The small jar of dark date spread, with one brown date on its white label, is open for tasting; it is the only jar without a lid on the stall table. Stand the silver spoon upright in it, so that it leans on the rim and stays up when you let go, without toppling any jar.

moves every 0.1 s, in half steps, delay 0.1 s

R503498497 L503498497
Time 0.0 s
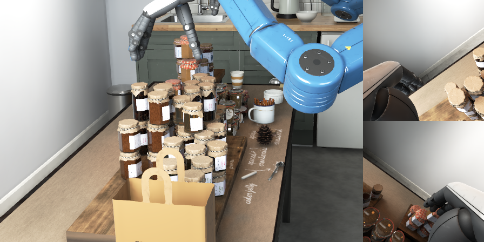C519 R549564771499600500403499522136t521485675i530648677m506649678r482650673l460647646e665564801 L490572613501600500597499477136t521516675i530351677m506351678r482350673l460353646e568569523

Li499500500m500502500
Li497500500m500528498r500515502l500503502
R501496498 Li495500500m500561479r500559491l502532509
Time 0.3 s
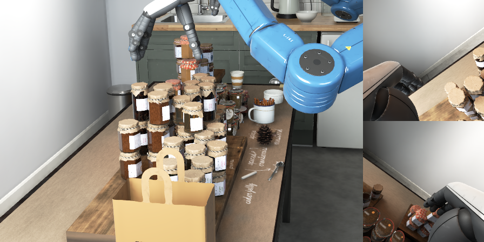C519 R549564770499600500403499522136t521485675i530648677m506649678r482650673l460647646e665565801 L490572612501600500597499477136t521516675i529351677m506353678r482351673l460353646e568569523

Li494500499m502575446r502583458l508576494
Li495500500m503552440r504567425l510584454
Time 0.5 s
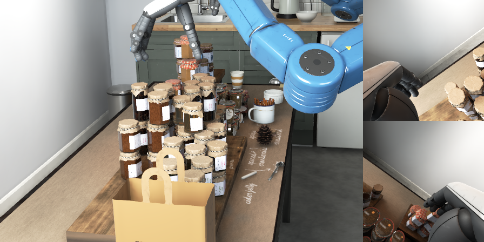C519 R549564771499600500403499522136t521485675i530648677m506649678r482650673l460647646e665564801 L490572612501600500597499477125t521516675i527351677m505386672r482377674l461364651e568569523

Lm502521460r503530441l506548435
Lr501505473l501511454
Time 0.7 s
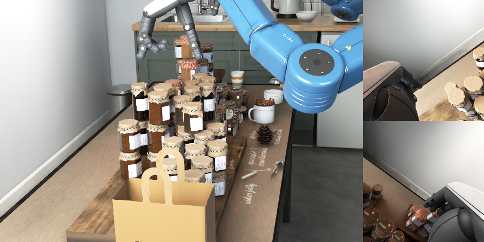C519 R549564771499600500403500522136t521485675i530648677m506649678r482650673l460647646e665564801 L490572612501600500597499477100t521516675i523355677m508434626r484439627l468433635e568569523

Lm501501491l500499480
Lr500499494l501500493
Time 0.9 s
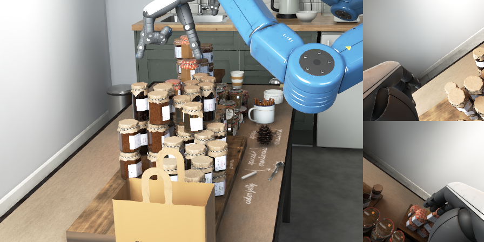C519 R549564771499600500403499522136t521485675i530648677m506649678r482650673l460647646e665564801 L490572612501600500597499477099t521516675i522352676m508438612r486444600l469445592e568569523

Lr500500497l501500497
Lm500500499r500500497l501500498
